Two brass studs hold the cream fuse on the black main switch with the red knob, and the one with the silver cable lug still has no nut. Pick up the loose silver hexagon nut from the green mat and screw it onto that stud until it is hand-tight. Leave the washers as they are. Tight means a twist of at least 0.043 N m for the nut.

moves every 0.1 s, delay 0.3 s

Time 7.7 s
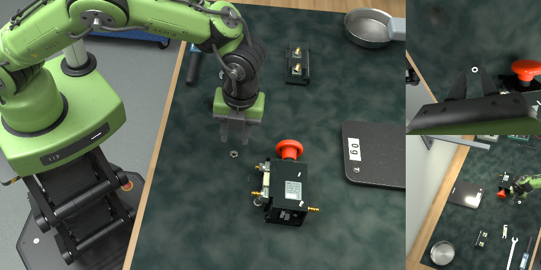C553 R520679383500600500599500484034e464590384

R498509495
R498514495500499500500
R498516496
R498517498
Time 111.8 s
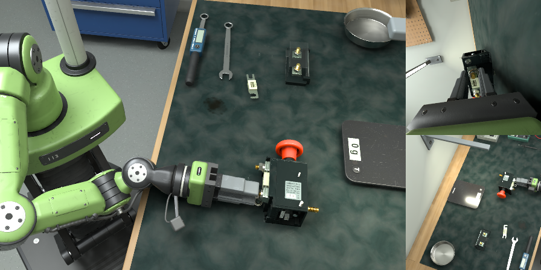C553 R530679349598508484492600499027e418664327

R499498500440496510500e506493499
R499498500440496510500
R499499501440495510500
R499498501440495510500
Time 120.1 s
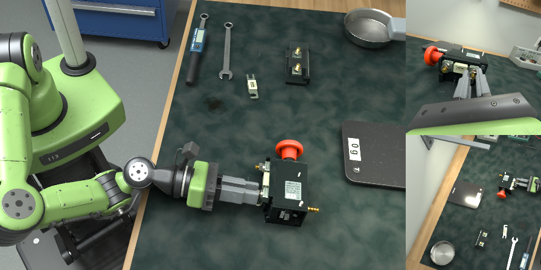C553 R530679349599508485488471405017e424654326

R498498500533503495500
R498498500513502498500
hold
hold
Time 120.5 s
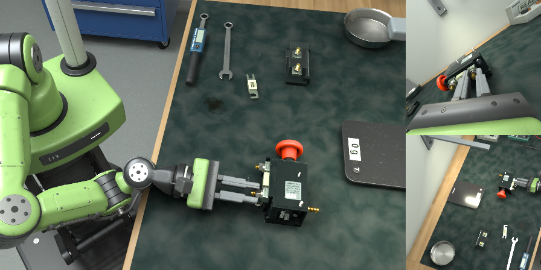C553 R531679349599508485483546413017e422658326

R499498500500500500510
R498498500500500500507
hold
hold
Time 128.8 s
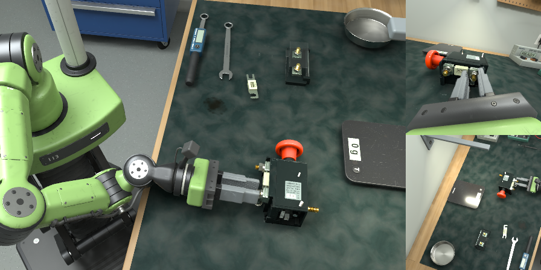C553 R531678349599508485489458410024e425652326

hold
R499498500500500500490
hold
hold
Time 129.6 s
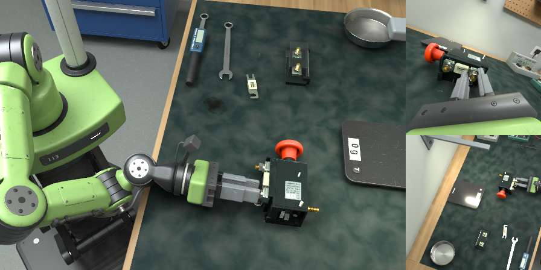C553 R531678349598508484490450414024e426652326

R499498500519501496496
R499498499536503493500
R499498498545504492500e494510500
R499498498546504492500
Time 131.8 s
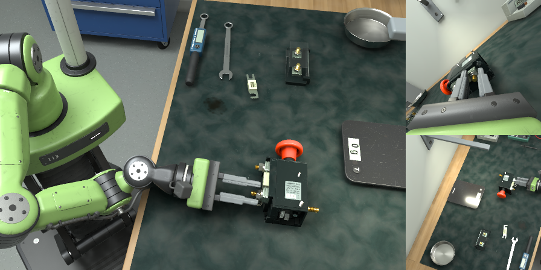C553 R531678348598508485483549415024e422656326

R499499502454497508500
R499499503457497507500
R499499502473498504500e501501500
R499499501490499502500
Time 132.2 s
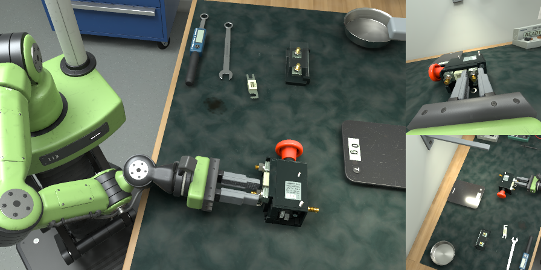C553 R531678349599508485486490402024e424653326

hold
hold
R499499500500500499490
hold
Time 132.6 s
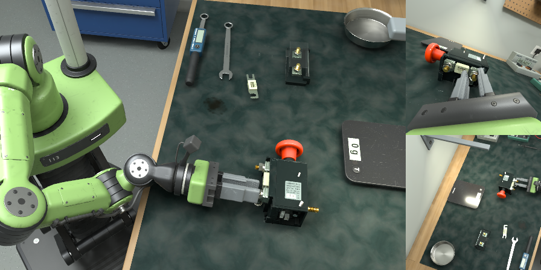C553 R531678350598508484491450414024e425652326

hold
hold
hold
hold
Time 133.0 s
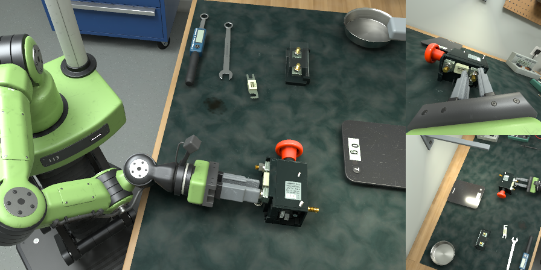C553 R531678349598508484490450414024e425653326

R499498500503500500500
R499498500519501497496
R499498499537503494500
R499498498545504492500
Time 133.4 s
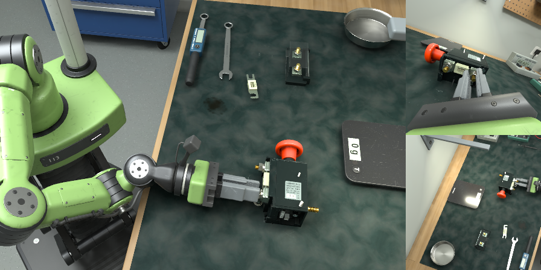C553 R531678349598508484490450414017e425653326

R498498498546504492500
R498499498546504492500
R498499499543504493500
R499499499528503495500
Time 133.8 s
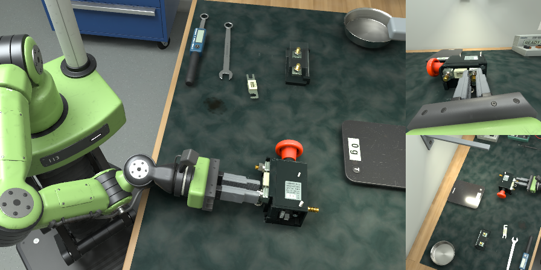C553 R531678349599508485486493401017e424653326

hold
hold
hold
R499498501500501500510
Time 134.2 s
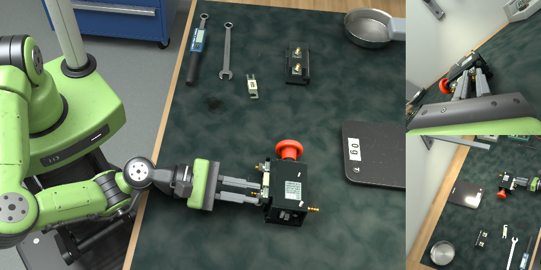C553 R531678348599508485483549414017e422656326

R499498501500501500507
hold
hold
R499499501490499502500
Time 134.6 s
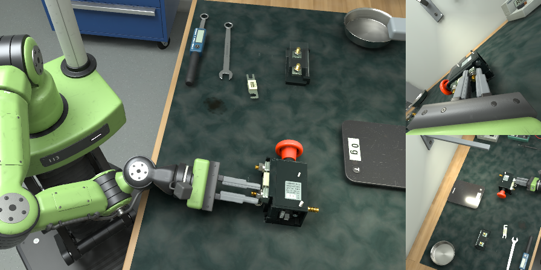C553 R531678348598508484483550415017e422656326

R499499501472497505500
R499498502458497507500
R499498502454497507500
R499499502454496508500e505497501
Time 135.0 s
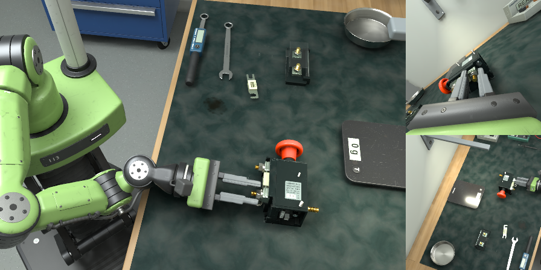C553 R531678348598508485483540410024e422656326

R499499502454496508500
R499499502464497506500
R499500501482499503500
hold
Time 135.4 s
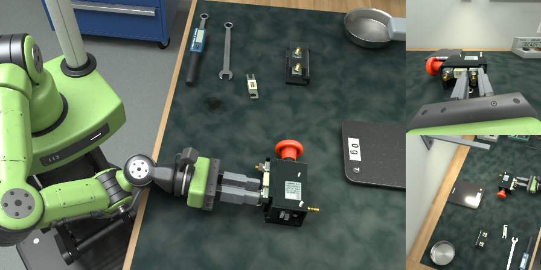C553 R531678349598508484486481403024e424653326

R499498501
hold
R499499501500500500490
hold
hold
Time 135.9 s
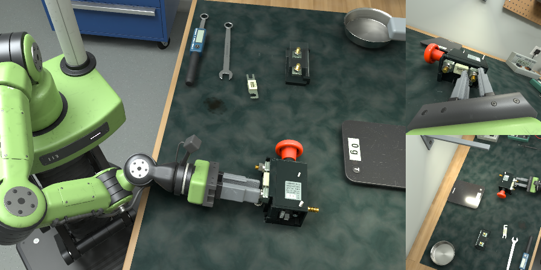C553 R531678349598508484490450414024e425652326

hold
R499498500511500498500
R499498499529502495496
R498498499541503493500
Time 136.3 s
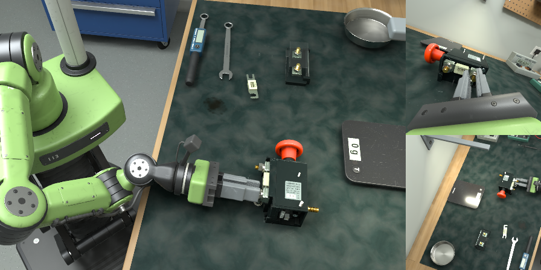C553 R531678349598508484490450414017e425652326

R498498498545504492500
R498499498546504492500
R498499499546505492500
R499499499536504494500
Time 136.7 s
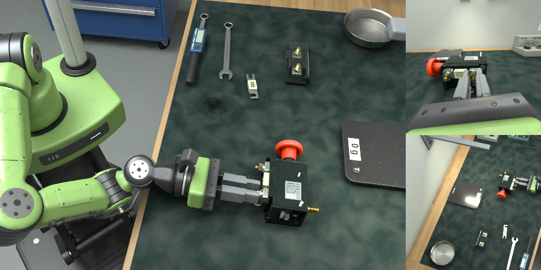C553 R531678349599508485486492401017e424653326

R499499500519502497500
hold
hold
hold
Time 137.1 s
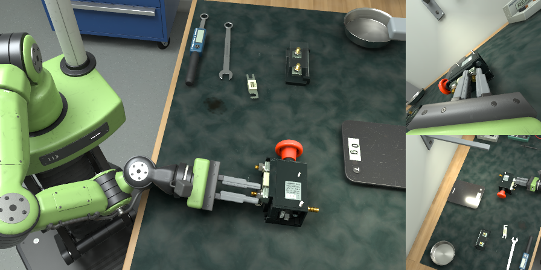C553 R531678348598508485483549414017e422656326

hold
hold
R499498502
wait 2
R499498502500500500510
R499498502500500500507
hold
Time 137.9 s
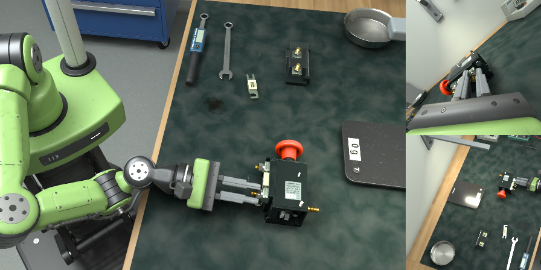C553 R531678348598508484482550415017e422656326

hold
R499499500490499501500
R499499501472497504500
R499498502458496507500
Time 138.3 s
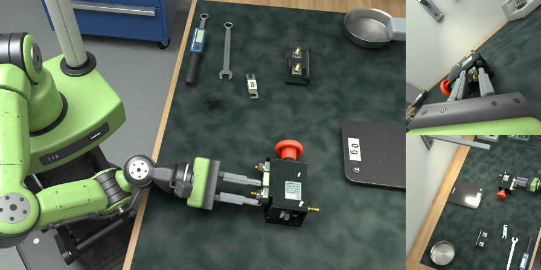C553 R531678349598508484482550415025e422656326

R499498502454497508500
R499499503454497508500
R500499503454496508500
R499499502464497506500
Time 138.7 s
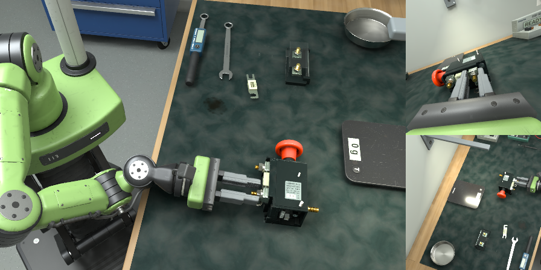C553 R531678349599508485484507401024e423654326

R499498501482499502500
hold
R499499500500500500500
hold
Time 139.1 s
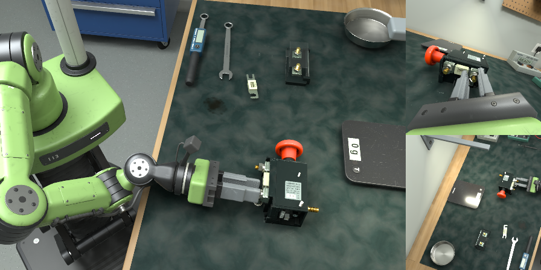C553 R531678350598508484490451413024e426651326

hold
R499498500500500500476
hold
hold
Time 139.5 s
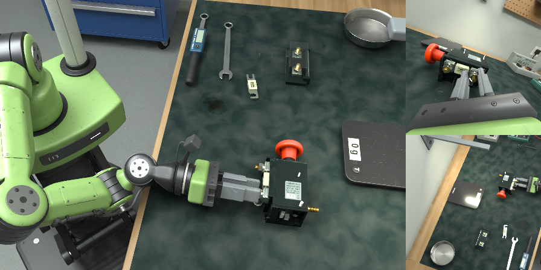C553 R531678350598508484490450414024e426652326

hold
hold
hold
R499499500510500498500e496504499
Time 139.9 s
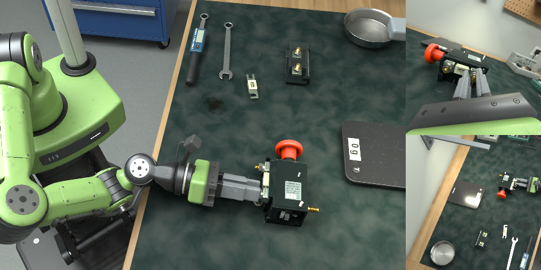C553 R531678350598508484490450414017e426651326

R499498500526502495500
R498498499532503494500
R498499499527502496500
R498499500517502497500
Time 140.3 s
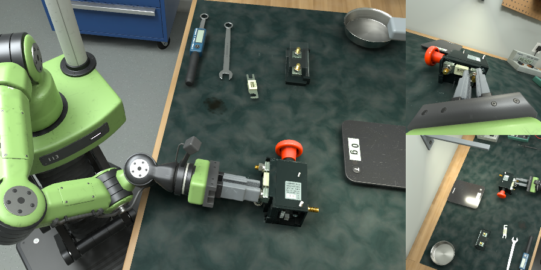C553 R531678349599508485489460409017e425652326

R499499501507501499500
R499499501
hold
hold
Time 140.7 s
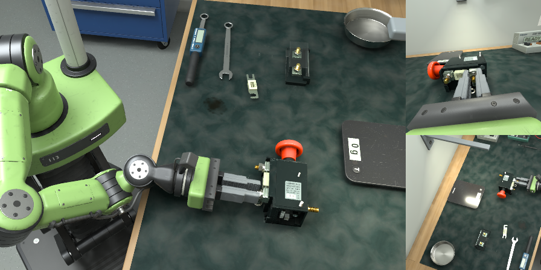C553 R531678349599507485485492401016e424654326

R499499501514502498500
R499499500526502496500
R499499500525502496500
R499499501517502497500
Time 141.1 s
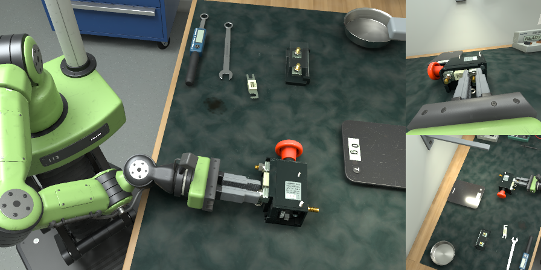C553 R531678349599508485485495401016e424653326

R499499501509501498500
hold
hold
R499499501512501498500
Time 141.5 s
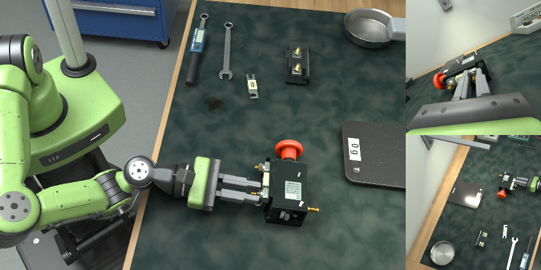C553 R531678348599508485483526405017e423655326

R498499501522502497500
R498499501522502497500
R499499501516502497500
R499499502509501498500
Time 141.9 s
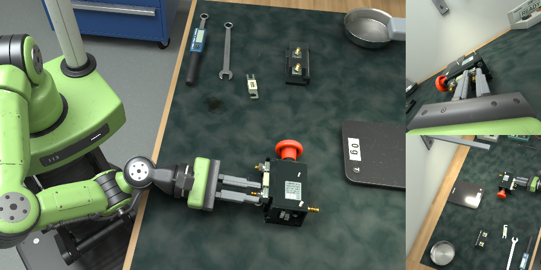C553 R531678348599508485483538409017e422655326

hold
hold
R499499501
hold
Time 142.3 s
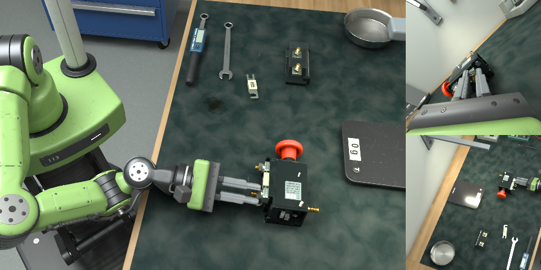C553 R531678348599507484483556419017e421657326

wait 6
R499499501500500500510
R499499501500500500508
hold
hold
hold
R499498501488499502500
R499497502470498506500
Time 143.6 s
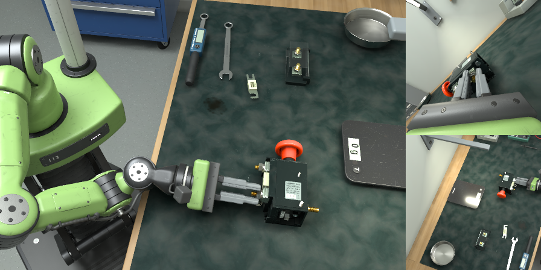C553 R531678348599507485483556419017e421657326

R499498503458497508500
R499498503454496507500
R499499502454496507500
R499499502454497508500
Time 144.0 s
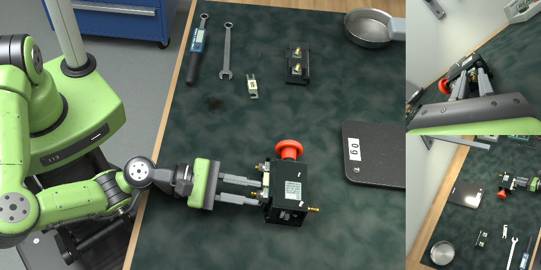C553 R531678348598508485483537409025e422655326

R499499502466498506500
R499498501484499502500
R499498500496499500500
hold
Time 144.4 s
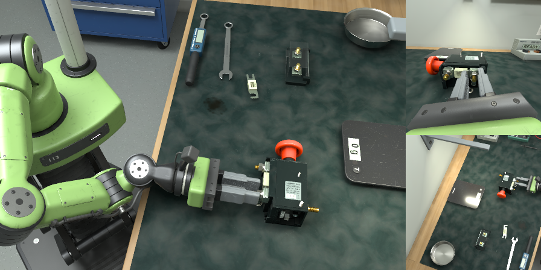C553 R531678349598508484488470406025e425652326

R499499501500500500476
R499499501
hold
hold
